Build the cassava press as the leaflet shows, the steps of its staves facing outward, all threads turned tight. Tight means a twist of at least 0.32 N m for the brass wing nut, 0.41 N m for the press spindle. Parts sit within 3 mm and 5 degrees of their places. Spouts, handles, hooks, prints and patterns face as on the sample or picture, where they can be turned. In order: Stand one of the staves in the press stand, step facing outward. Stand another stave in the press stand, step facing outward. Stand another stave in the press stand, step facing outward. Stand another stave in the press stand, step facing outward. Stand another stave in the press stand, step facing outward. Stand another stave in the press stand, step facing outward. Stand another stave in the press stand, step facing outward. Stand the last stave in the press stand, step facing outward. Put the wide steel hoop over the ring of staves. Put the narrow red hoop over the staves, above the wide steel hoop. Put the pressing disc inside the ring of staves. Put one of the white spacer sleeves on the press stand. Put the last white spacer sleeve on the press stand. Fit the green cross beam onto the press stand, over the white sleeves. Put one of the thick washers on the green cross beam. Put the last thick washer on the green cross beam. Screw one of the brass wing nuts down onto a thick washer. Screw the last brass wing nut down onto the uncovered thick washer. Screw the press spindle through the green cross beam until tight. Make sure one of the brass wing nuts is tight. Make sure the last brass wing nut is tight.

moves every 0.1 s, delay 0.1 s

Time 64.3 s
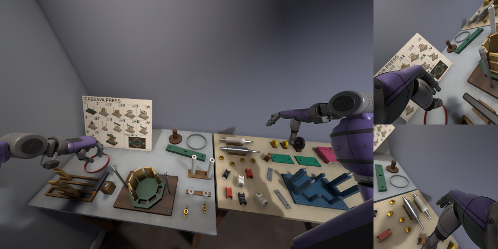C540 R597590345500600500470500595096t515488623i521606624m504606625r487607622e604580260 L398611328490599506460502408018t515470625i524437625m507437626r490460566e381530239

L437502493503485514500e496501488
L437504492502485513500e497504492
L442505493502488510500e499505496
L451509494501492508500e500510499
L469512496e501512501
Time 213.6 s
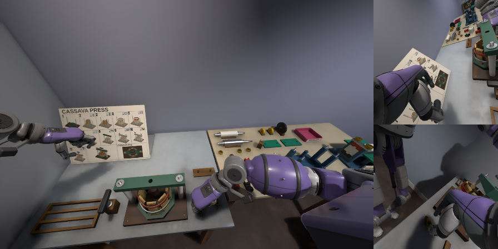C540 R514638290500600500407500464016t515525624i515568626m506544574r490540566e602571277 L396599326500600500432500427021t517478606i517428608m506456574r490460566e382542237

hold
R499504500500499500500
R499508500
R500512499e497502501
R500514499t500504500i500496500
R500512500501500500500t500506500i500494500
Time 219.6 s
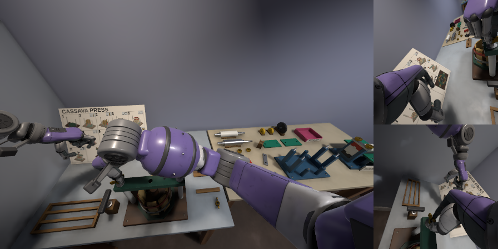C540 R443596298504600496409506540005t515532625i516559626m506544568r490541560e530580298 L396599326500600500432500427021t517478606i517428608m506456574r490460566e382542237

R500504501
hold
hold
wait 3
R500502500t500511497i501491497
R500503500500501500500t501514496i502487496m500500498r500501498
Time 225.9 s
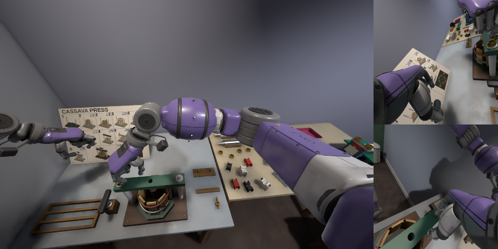C540 R452597298500600500419500441022t515519625i515568624m507543574r490540566e541555314 L396599326500600500432500427021t517478606i517428608m506456574r490460566e381542237

R474501506500482499500i501505501
R479501517500483499500i500507501
R488501525501484500500i499509502
R499502527501483501500i498509502
R508502524501483501500i498507501
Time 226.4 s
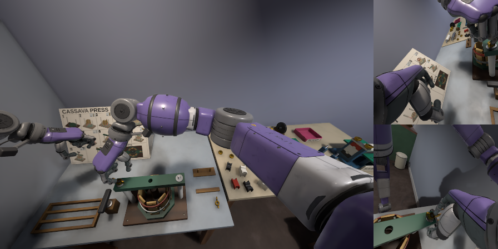C540 R444597303500600499440500420024t515519625i518571625m507543574r490540566e527554313 L396599326500600500432500427021t517478606i517428608m506456574r490460566e381542238

R516501511501483500500i498499500e498494501
R519501499501483499500i499494499e503495502
R515501487500482499500i502491499
R508502478500482499500i502494499
R494501478501482499500i501496500
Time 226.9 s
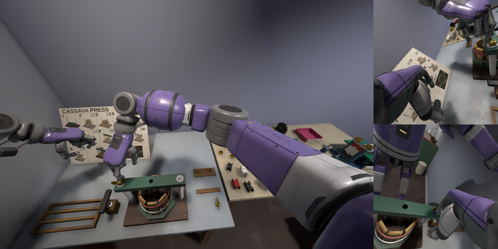C540 R450597306499600500467500406026t515519625i514576625m507543574r490540566e525552312 L396600326500600500432500427021t517478606i517428608m506456574r490460566e382542237

R481501483500482499500i501501501e465490489
R473501494500482499500e455480485
R472501505501482500500i500505501e448476478
R479501514501484500500i499505500e452482474
R487500520501485500500e453486468
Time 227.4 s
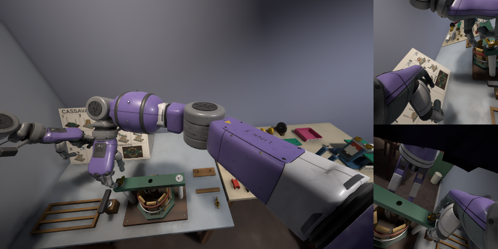C540 R440598302500600500503500400026t515519625i516576626m507543574r490540566e501544302 L396599326500600500432500427021t517478606i517428608m506456574r490460566e381542238

R499500520501485500500i498498500
R509499517501484500500i499495500
R516500508501483500500i500492500
R521500498501482499500i502492499
R517501487500482500500
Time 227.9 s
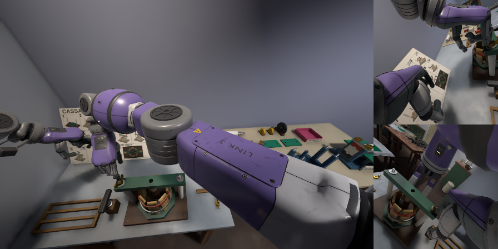C540 R442598308499600500532500405026t515519625i514576626m507543574r490540566e495542298 L396599326500600500432500427021t517478606i517428608m506456574r490460566e382542238

R508501479500483499500
R497501477501485499500i501503501
R491500481500488500500t500501500i500502501
R492501489500493500500t500505500i499498501
R495502494t500506500
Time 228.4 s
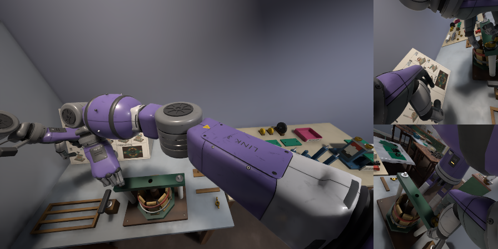C540 R443598299500600500556500417022t515519625i516569625m507543574r490540566e494542297 L396599326500600500432500427021t517478606i517428608m506456574r490460566e382542238

R496503495500501500500t500506499i499497500
R497503496500503500500t500506500
R498503498500507501500t500505499i500496499m500500499
R500503499500513501500t501510498i501491498m500500497r500500498e512501510
R502503500500518500500t502515495i502485495r500500497
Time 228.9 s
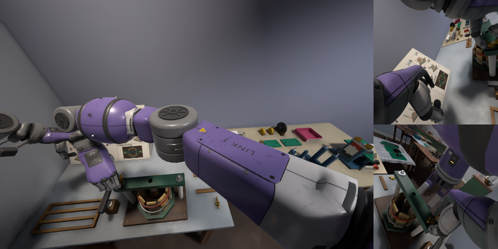C540 R442599297500600501554500416012t515527624i516565625m507543574r490540566e494543297 L396599326500600500432500427021t517478606i517428608m506456574r490460566e382542238

R504502501500523500500t502514495i502485495m500500497r500500497
R503502502500532500500m500500497r500500497
R502501502500542500500t503512496m500500497r500500497e543509525
R502501502500548501500t503514496i502486496m500500497r500500497
R502501502499550501500t504514496m500500497r500500497e552507522
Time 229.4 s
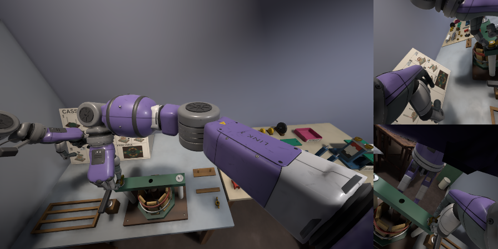C540 R443599297500600501506501400004t514533622i516560624m507543569r490541561e508546307 L396599326500600500432500427021t517478606i517428608m506456574r490460566e382542238

R501502502499550500500t504515496i502485495m500500497r500501497
R501502501499551500500
R501502501499543501500t505513496m500500497r500501498e538497510
R501502501499533501500t505512497i502487496m500501498r500501498
R501502501499520500500t505510497i502488496
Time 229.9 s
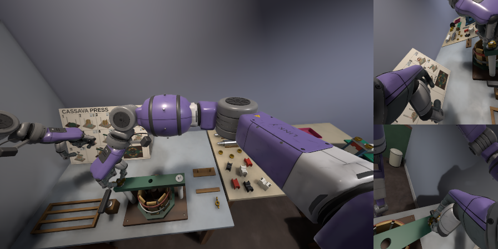C540 R443599297500600501424500435003t513534623i516560624m507544564r490542557e534546316 L396599326500600500432500427021t517478606i517428608m506456574r490460566e381542237

R501502500499508500500t505509498i502489497m500501499r500501499
Rt504507498i501491497
R501502500500501500500t504506499i501492498
Rt504505499i501494498
Rt504504499
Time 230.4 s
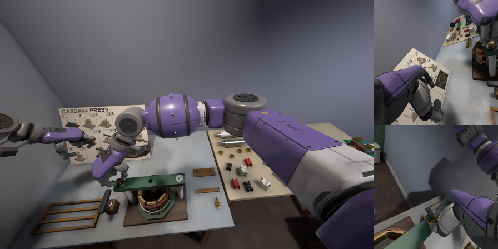C540 R443599297500600500417500445005t514533623i516560625m507545563r490543555e535546316 L396599326500600500432500427021t517478606i517428608m506456574r490460566e382542237

Rt504503499i500496499
R501502501500506500500t504502500i500497500m500500501r500500501
R501502501500514499500t504501500i500498500m499500502r500499502
R501502501500525499500t503501500m499499503r500499503
R501503500500535500500t503500500i500498499m500499503r500499503e513502501
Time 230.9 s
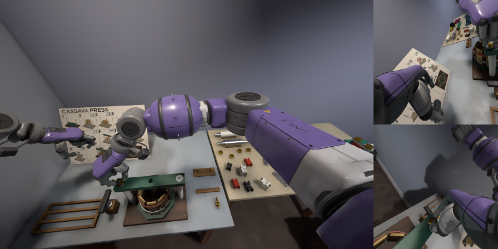C540 R443599297500600501410500457006t515532623i516561625m506545564r490542557e537545316 L396599326500600500432500427021t517478606i517428608m506456574r490460566e382542237

R502503500500542500500t502500500i500499499m500500503r500499503e511520497
R501502500500546500500m500500503
R500501501500547500500t500500501i500498500r500500502
R500501501500548501500m500500502
R500501501500542501500t501500500
